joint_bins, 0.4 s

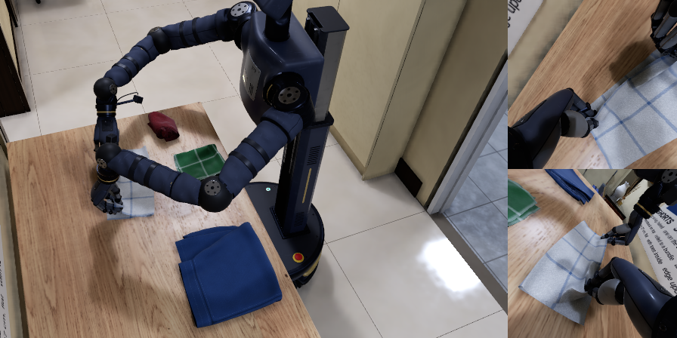R joints 64 29 -72 82 88 -55 -44, 575 -30 832, 11 5 -99, 10 99 6, 0, tips 12 48 123, 22 50 126, 3 48 126, -12 47 122, -28 49 109. L joints 68 33 -72 79 65 -83 33, 586 174 837, -43 8 -90, -88 17 44, 0, tips 14 -44 124, 23 -51 126, 3 -48 126, -12 -47 122, -28 -49 109. Torso joints 654. Base. Camera 552 1165 2046, -25 -62 -74, -95 31 6

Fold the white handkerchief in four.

128 128 128 127 128 128 127 0 128 128 128 128 128 128 128 128 128 128 128 128 128 128 128 128 127 128 126 128 129 127 0 128 128 128 128 128 128 128 128 128 128 128 128 128 128 128 128 128 128 128
